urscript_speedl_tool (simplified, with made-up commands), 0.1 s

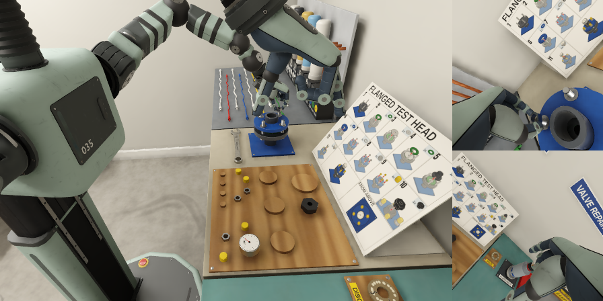R 80 146 277, -1 100 0, 99 1 -12, 61, tips 13 -11 103, 13 89 104, 5 37 62, -9 34 56. L 173 435 851, 1 100 0, -100 1 -6, 6, tips 14 -26 104, 13 -53 105, 5 -38 53, -8 -36 47. Base. Camera 573, -4 59 81, 100 6 0

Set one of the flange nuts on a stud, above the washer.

right: speedl(in_tool([0.000, 0.000, 0.000, 0.00, 0.00, 0.00]), a=5)
right: rq_move(63)
right: set_thumb([0.000, 0.000, 0.000])
right: set_index([0.000, 0.000, 0.000])
right: set_middle([0.000, 0.000, 0.000])
right: set_ring([0.000, 0.000, 0.000])
left: speedl(in_tool([-0.002, -0.001, 0.006, -0.01, 0.00, 0.04]), a=5)
left: rq_move(255)
left: set_thumb([0.000, 0.000, 0.000])
left: set_index([0.000, 0.000, 0.000])
left: set_middle([0.000, 0.000, 0.000])
left: set_ring([0.000, 0.000, 0.000])
set_base([0.000, 0.000, 0.00])
